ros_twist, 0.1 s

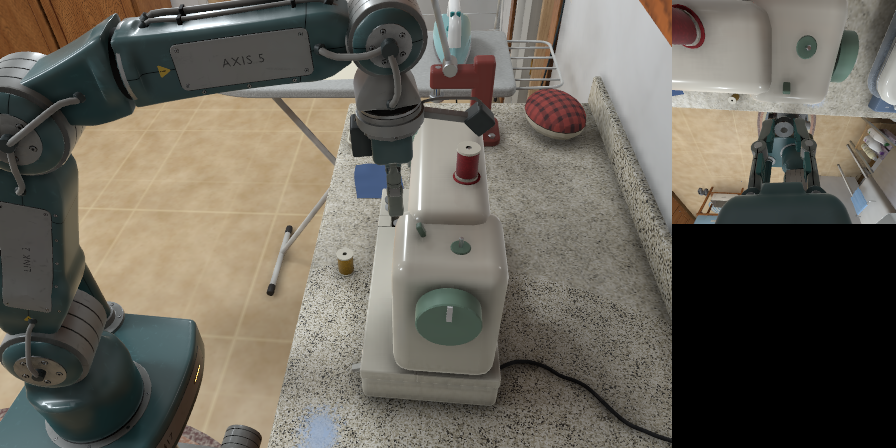R 492 102 326, 4 1 -100, 14 -99 -1, 20. Camera 544 -401 736, -18 73 -66, 98 17 -8

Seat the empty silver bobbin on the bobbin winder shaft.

twist: {linear: {x: 0.200, y: -0.047, z: -0.020}, angular: {x: 0.00, y: 0.00, z: 0.00}}
gripper: {position: 0.000}
